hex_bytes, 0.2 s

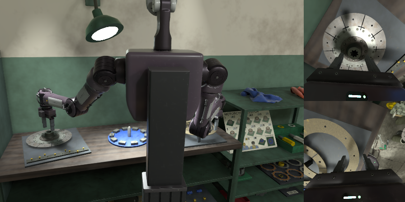R 391 589 1423, 0 100 0, 64 0 -77, 51. L -613 597 1375, 0 100 0, 82 0 -57, 68. Base. Camera 689, 1 29 96, 100 -3 0

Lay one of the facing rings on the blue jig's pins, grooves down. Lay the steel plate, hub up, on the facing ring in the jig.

7BB7FB85F8008008008917FD7F588780080080062A800800800
